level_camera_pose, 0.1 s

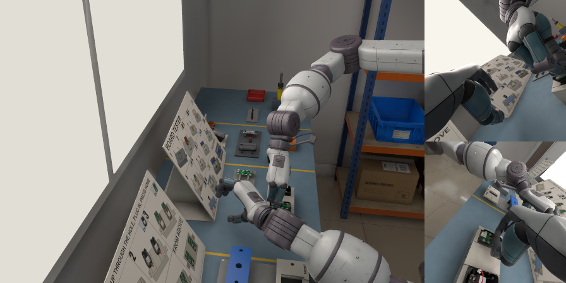R 203 809 1040, -4 100 -1, -28 -2 -96, 0, tips 24 49 134, 28 67 136, 9 56 78. L 48 771 982, -51 70 49, 30 68 -67, 57, tips 21 -19 153, 30 -97 155, 5 -97 154. Base. Camera 1660, 0 49 87, 100 0 0
R551702510496600499472498404000t500500500i500500500m500500500 L512693496449570549530568433057t500500500i500500500m500500500 B500500500

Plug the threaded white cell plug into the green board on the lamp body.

R551702510502600501466502406000t501509495i501491495 Lm500500501
